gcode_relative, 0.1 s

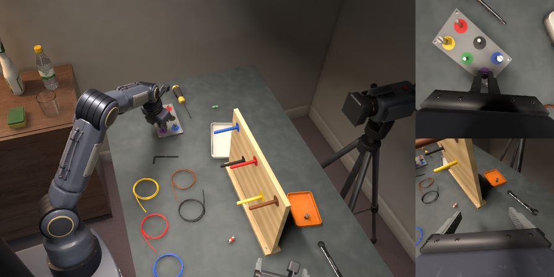R 590 -175 154, 46 64 -62, 81 -58 0, 110. L 471 544 43, 22 14 -97, 53 -85 0, 13. Base. Camera 244 -472 1123, 26 61 -75, 93 -37 2

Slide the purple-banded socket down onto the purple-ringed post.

T2 G91 G1 X0.0 Y0.0 Z0.0 A0.0 B0.0 C0.0 S34.1
